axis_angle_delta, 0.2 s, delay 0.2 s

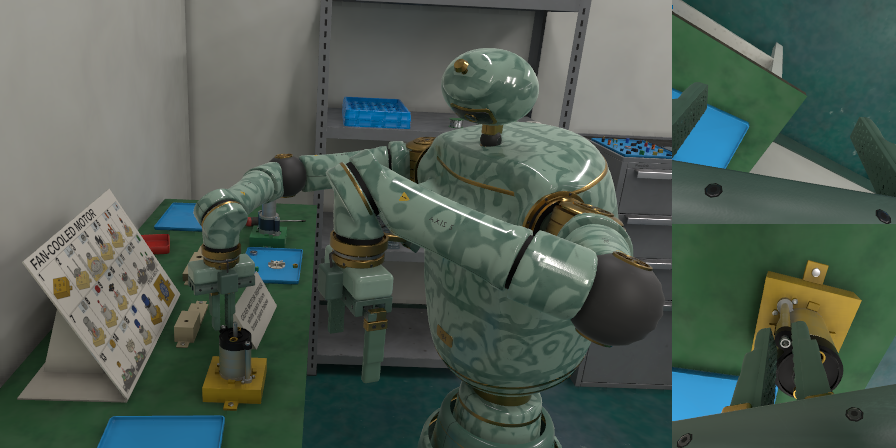R 580 -91 118, 0 0 -100, -99 -13 0, 14. L 480 287 269, 0 0 -100, 0 100 0, 110. Base. Camera 749 907 672, -34 -88 -33, -94 34 5

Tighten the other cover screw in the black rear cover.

right position: 0.2 0.0 -0.1; rotation: 0.00 0.00 1.00 34.5
base: 0.0 0.0 0.0
